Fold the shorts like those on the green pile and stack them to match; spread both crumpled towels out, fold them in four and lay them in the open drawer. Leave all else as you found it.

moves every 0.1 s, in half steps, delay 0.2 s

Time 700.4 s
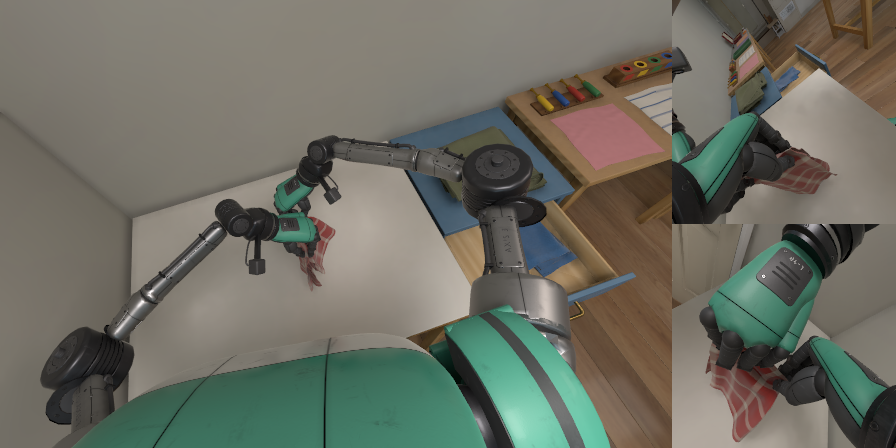C559 R460670358500600499405500468000t517537624i521551626m503549626r488547621l473549610e553604330 L468671335500600501405500468000t516463624i521448626m503450626r487452623l472451609e389633268

B498498500
B492492500
R503498499 B483485501
B476479501
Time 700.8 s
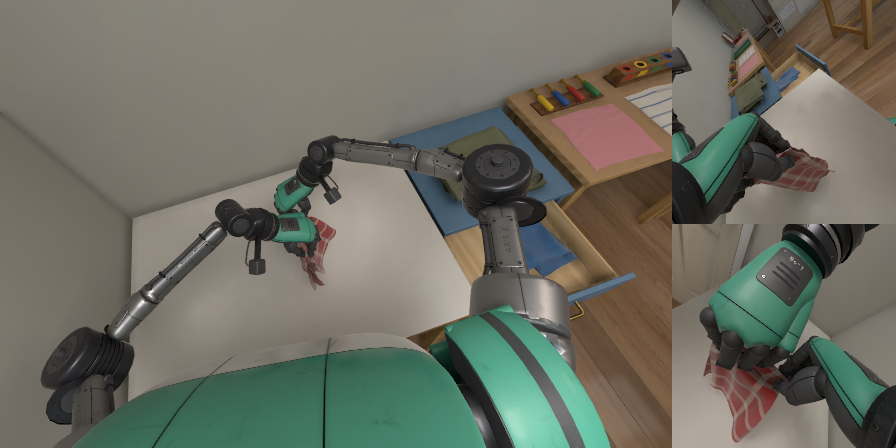C559 R461670358500600499405500468000t517537624i521551626m503549626r488547621l473549610e554604330 L469671335500600501405500468000t516463624i521448626m503450626r487452623l472451609e389633268

B470474501
B466469501
B464467502
B465468502
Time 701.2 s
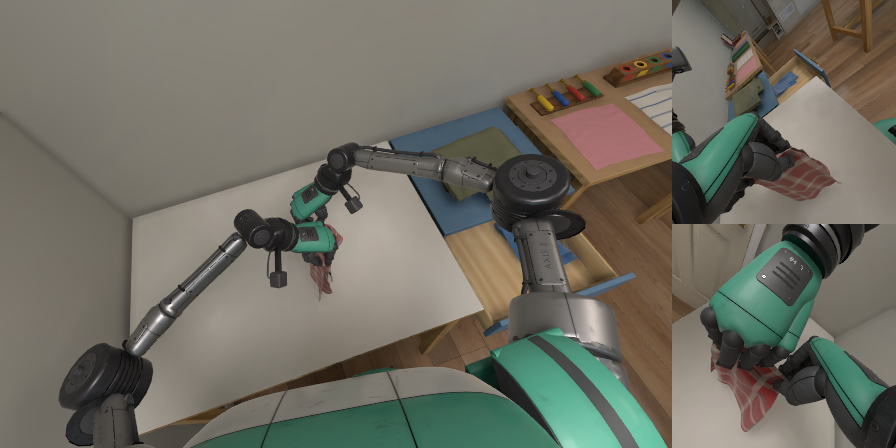C559 R473670351500600499405500468000t517537624i521551626m503549626r488547621l473549610e564604324 L481671328500600501405500468000t516463624i521448626m503450626r487452623l472451609e400633262

B466470502
B470473501
B475477501
B482483501
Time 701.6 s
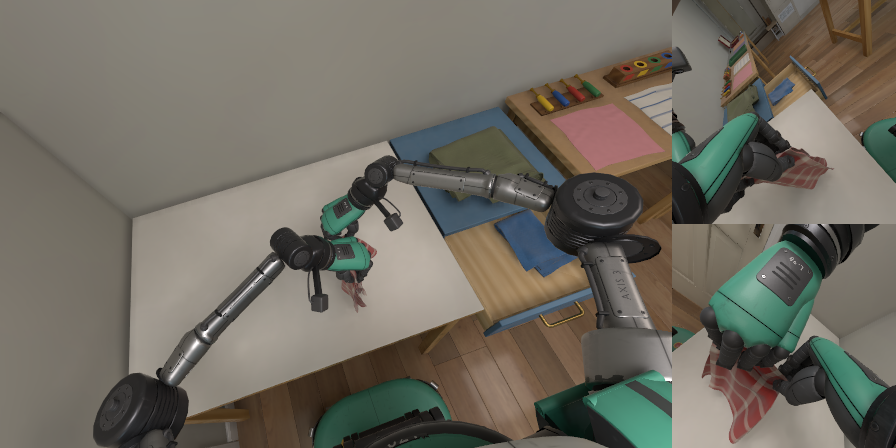C559 R491670341500600499405500467000t517537624i521551626m503549626r488547621l473549610e582604314 L499671318500600501405500468000t516463624i521448626m503450626r487452623l472451609e417633251

B489490501
hold
B500495500
B500489500
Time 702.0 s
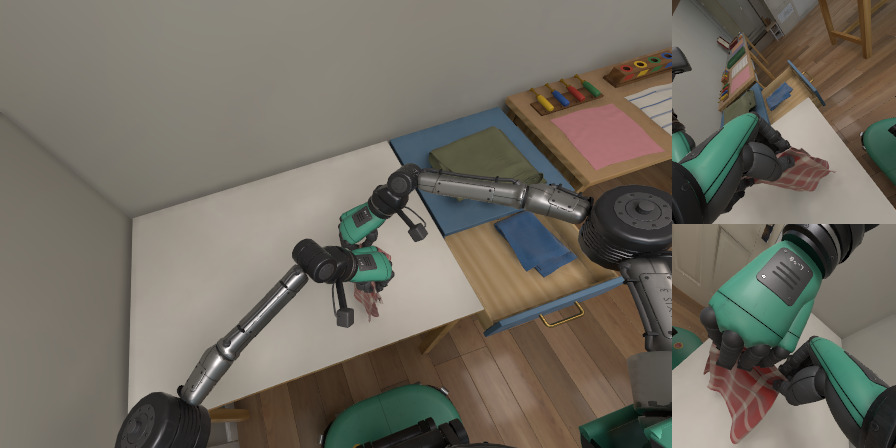C559 R499669336499600500406499467000t517537624i521551626m503549626r488547621l473549610e592604309 L507670313500600501405500467000t516463624i521448626m503450626r487452623l472451609e427633245

B500481500
L513498499499500502500 B500474500
B500467500
B499461500
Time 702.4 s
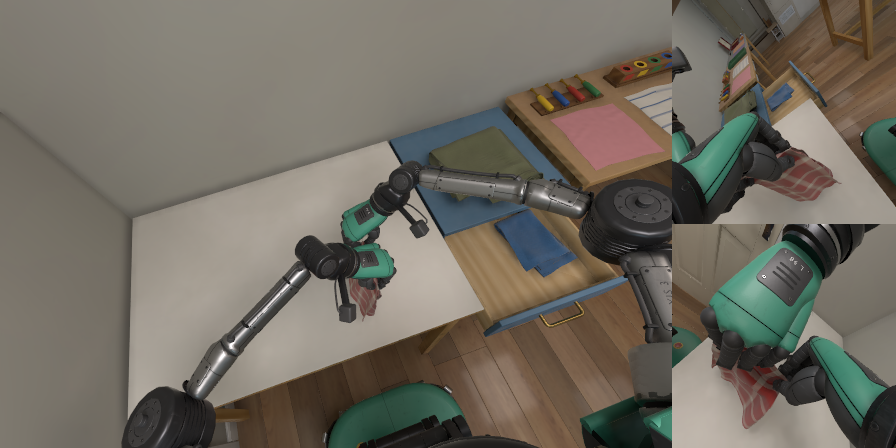C559 R502670338500600500406500467000t517537624i521551626m503549626r488547621l473549610e595604310 L510671315501600501405501467000t516463624i521448626m503450626r487452623l472451609e431633247

B500456500
B500452500
B500448500
B500445500
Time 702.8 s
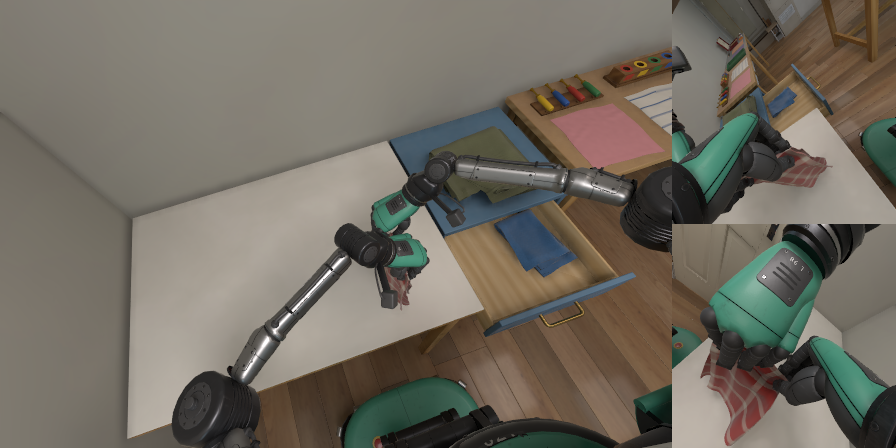C559 R520670344500600500406500467000t517537624i521552626m503549626r488547621l473549610e611604316 L528671321500600500405500467000t516463624i521448626m503450626r487452623l472451609e447633252

B500442500
B500441500
B500440501
B500440501
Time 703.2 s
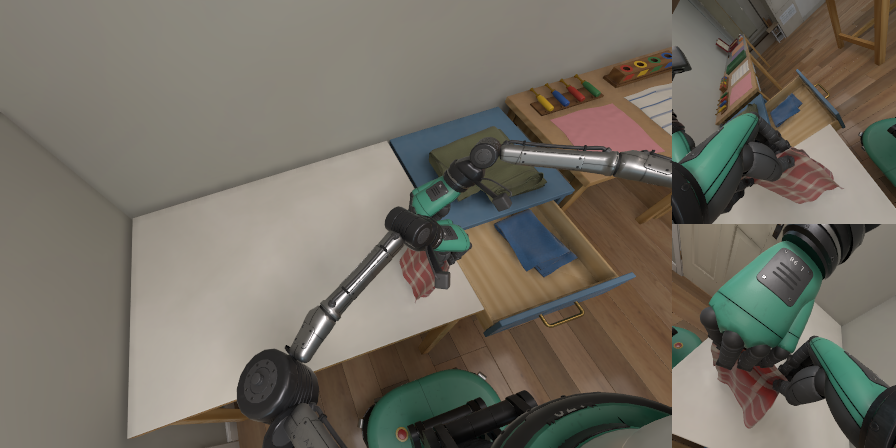C559 R543670352500600499406500467000t517537624i521552626m503549626r488547621l473549610e633604323 L551671328500600500405500467000t516463624i521448626m503450626r487452623l472451609e469633260

B500441500
B500443500
B500446500
B500449500
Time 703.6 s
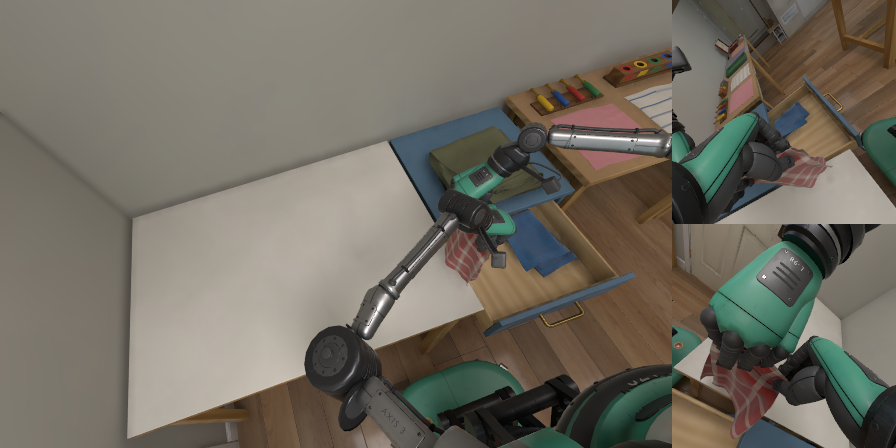C559 R567670360500600499406500467000t517537624i521552626m503549626r488547621l473549610e657604332 L575671337500600500405500467000t516463624i521448626m503450626r487452623l472451609e493633268

B500454500
B500459500
B500464500
B500470500
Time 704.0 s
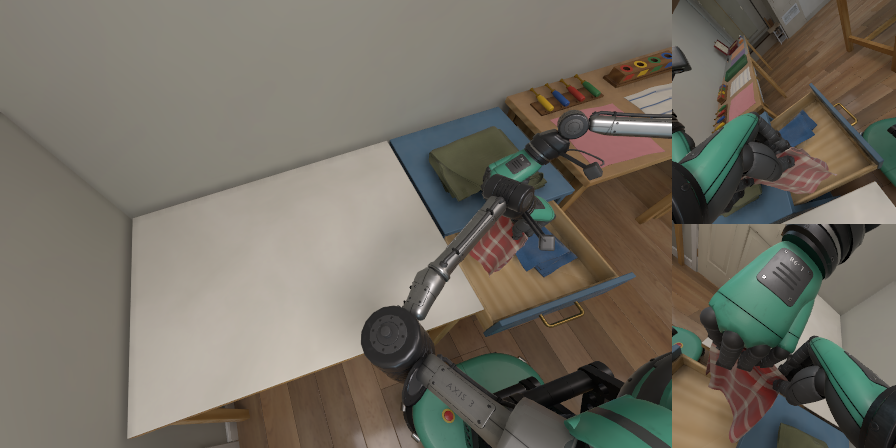C559 R587670367500600499406499467000t517537624i521552626m503549626r488547621l473549610e678604339 L595671344500600500406500467000t516463624i521448626m503450626r487452623l472451609e514633275

B500477500
B500483500
B500490500
hold
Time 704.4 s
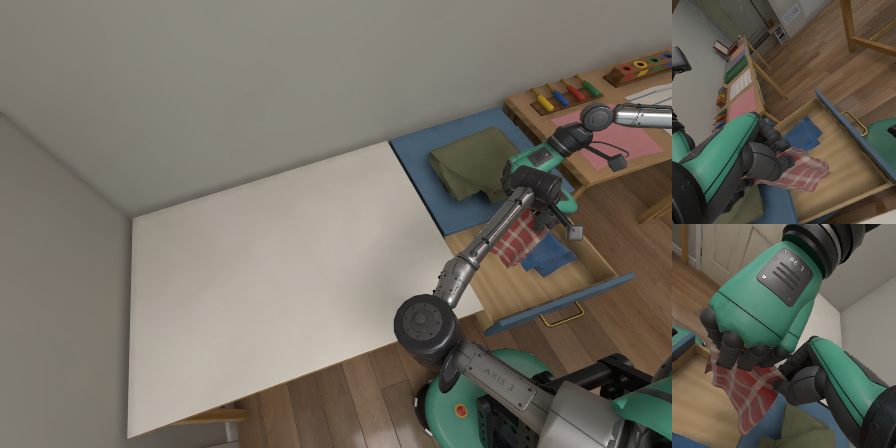C559 R598670371500600499406499467000t517537624i521552626m503549626r488547621l473549610e690604343 L606671348500600500405500467000t516463624i521448626m503450626r487452623l472451609e526633280

hold
hold
hold
hold
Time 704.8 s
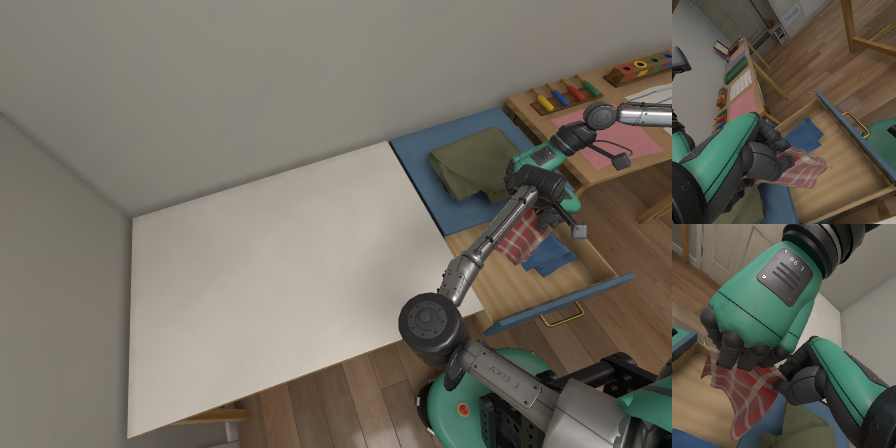C559 R599670371500600499406500467000t517537624i521552626m503549626r488547621l473549610e693604344 L607671348500600500405500467000t516463624i521448626m503450626r487452623l472451609e529633281

hold
hold
hold
hold
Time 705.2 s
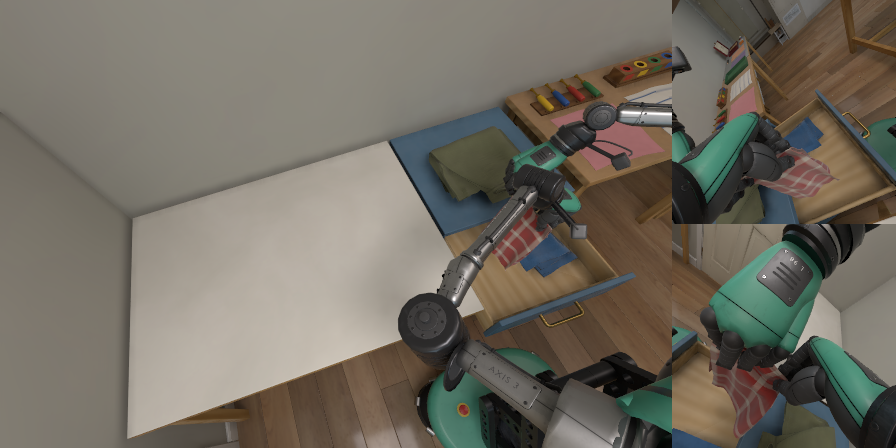C559 R599670372500600499406500467000t517537624i521552626m503549626r488547621l473549610e693604344 L607671348500600500406500467000t516463624i521448626m503450626r487452623l472451609e528633280

hold
hold
hold
hold
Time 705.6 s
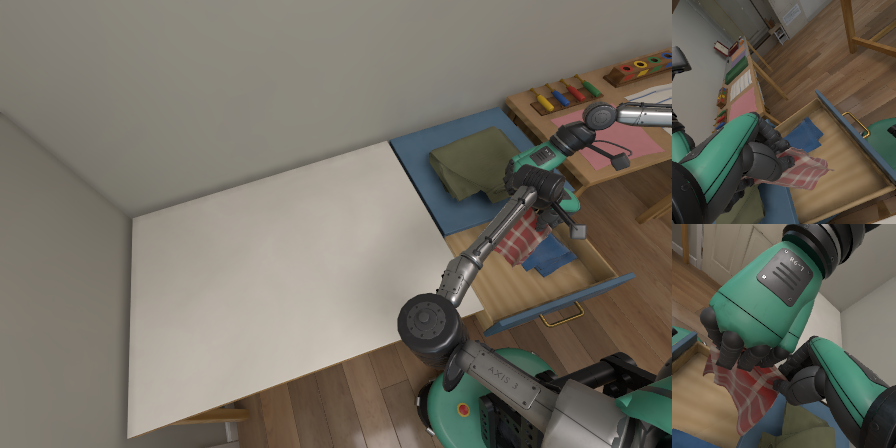C559 R599670371500600499406500467000t517537624i521552626m503549626r488547621l473549610e693604344 L607671348500600500406500467000t516463624i521448626m503450626r487452623l472451609e529633280

hold
hold
hold
hold
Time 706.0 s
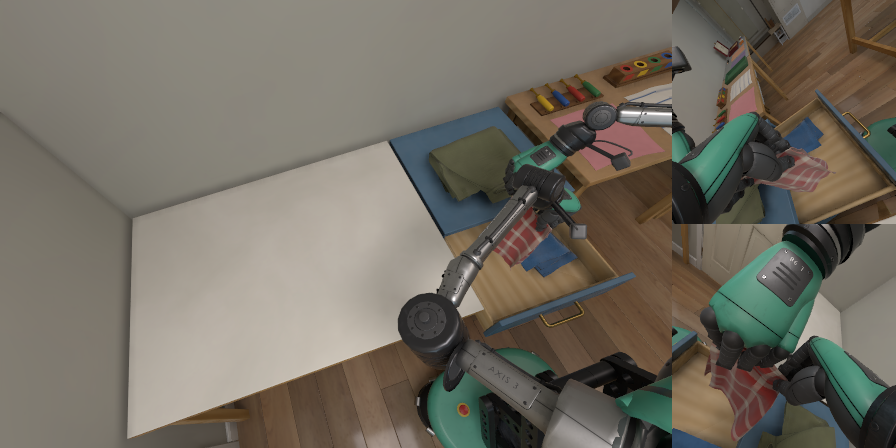C559 R599670371500600499406500467000t517537624i521552626m503549626r488547621l473549610e693604344 L607671348500600500406500467000t516463624i521448626m503450626r487452623l472451609e529633280

hold
hold
hold
hold
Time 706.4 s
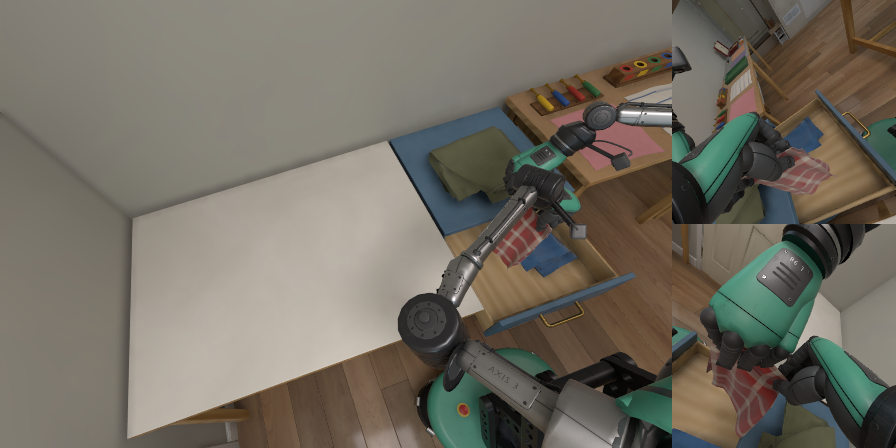C559 R599670371500600499406500467000t517537624i521552626m503549626r488547621l473549610e693604344 L607671348500600500406500467000t516463624i521448626m503450626r487452623l472451609e529633280

hold
hold
hold
hold
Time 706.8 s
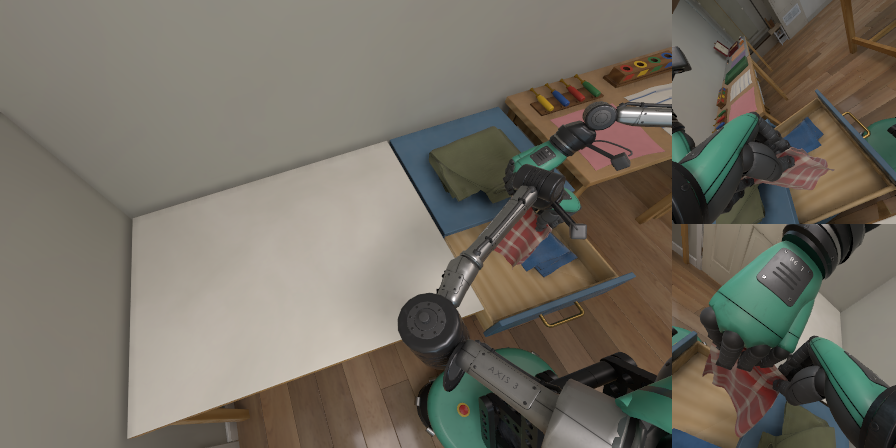C559 R599670371500600499406500467000t517537624i521552626m503549626r488547621l473549610e693604344 L607671348500600500406500467000t516463624i521448626m503450626r487452623l472451609e529633280

hold
hold
hold
hold
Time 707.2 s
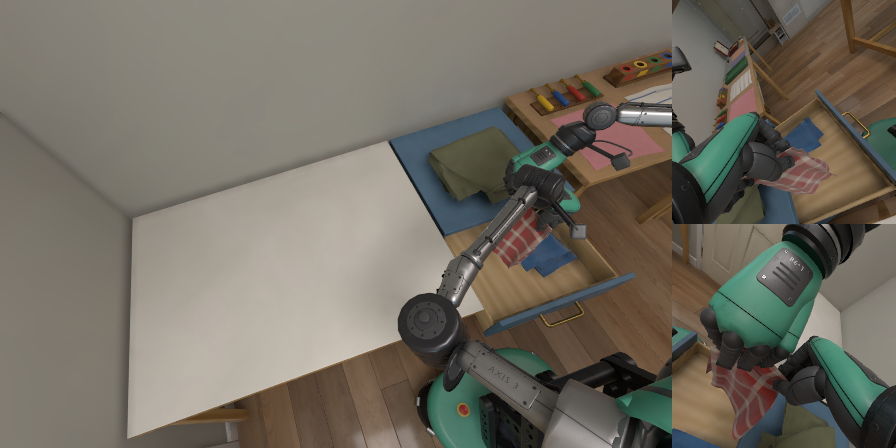C559 R599670371500600499406500467000t517537624i521552626m503549626r488547621l473549610e693604344 L607671348500600500406500467000t516463624i521448626m503450626r487452623l472451609e529633280

hold
hold
hold
hold
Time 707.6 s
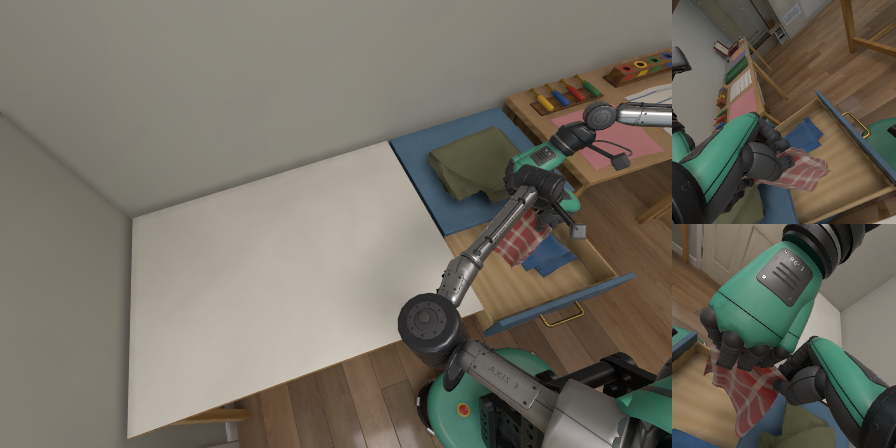C559 R599670371500600499406500467000t517537624i521552626m503549626r488547621l473549610e693604344 L607671348500600500406500467000t516463624i521448626m503450626r487452623l472451609e529633280

hold
hold
hold
hold
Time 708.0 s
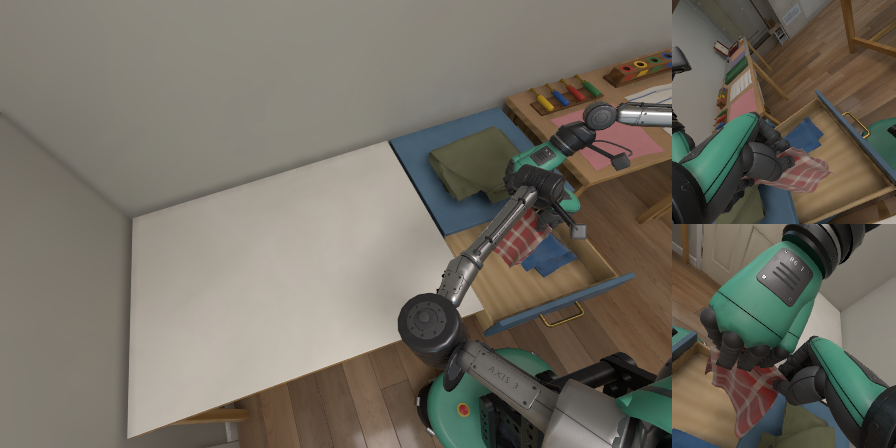C559 R599670371500600499406500467000t517537624i521552626m503549626r488547621l473549610e693604344 L607671348500600500406500467000t516463624i521448626m503450626r487452623l472451609e529633280

hold
hold
hold
hold
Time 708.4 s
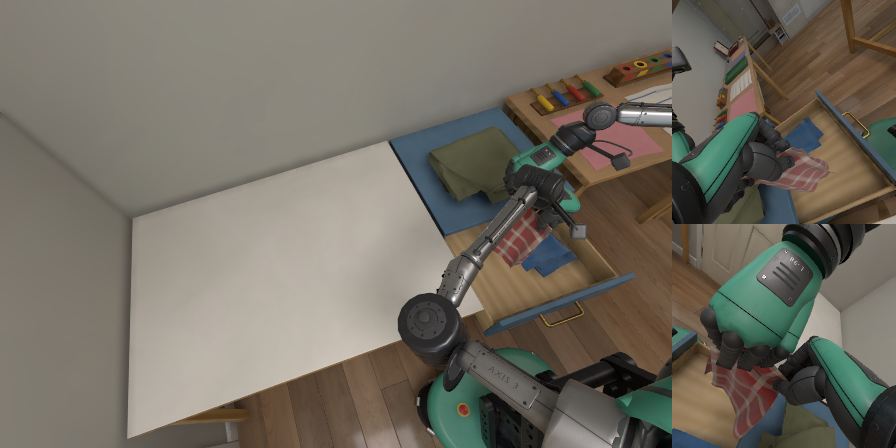C559 R599670371500600499406500467000t517537624i521552626m503549626r488547621l473549610e693604344 L607671348500600500406500467000t516463624i521448626m503450626r487452623l472451609e529633280

hold
hold
hold
hold
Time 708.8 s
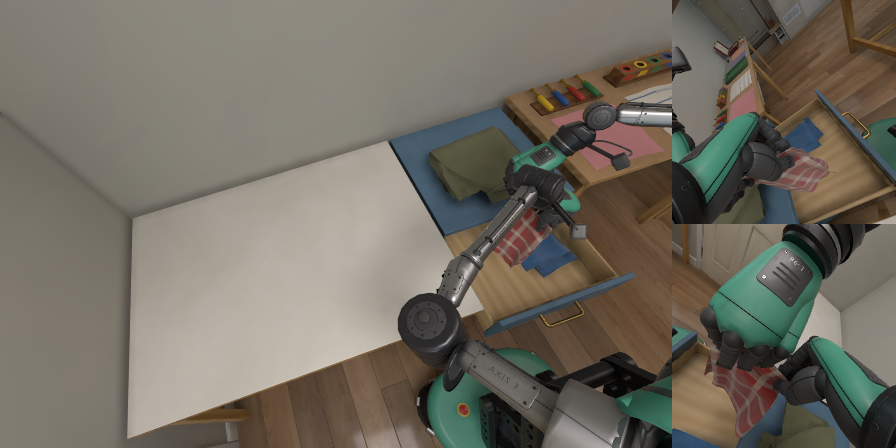C559 R599670371500600499406500467000t517537624i521552626m503549626r488547621l473549610e693604344 L607671348500600500406500467000t516463624i521448626m503450626r487452623l472451609e529633280

hold
R494500491 L492500490
R485502483 L485502483
R480502480 L480502480
R480502480500502500500 L480502480500502500500
